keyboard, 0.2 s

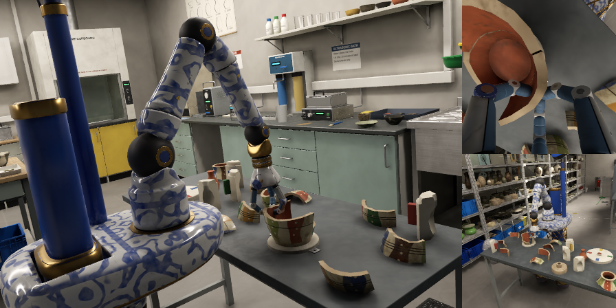R 69 426 1115, 6 99 -9, -66 10 75, 9, tips 0 -20 132, 8 5 132, -6 5 132. Base. Camera 499, -3 20 98, 99 13 0

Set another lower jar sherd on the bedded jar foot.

> r8 z6 thumb 0 -4 0 index 5 2 1 middle -4 2 1
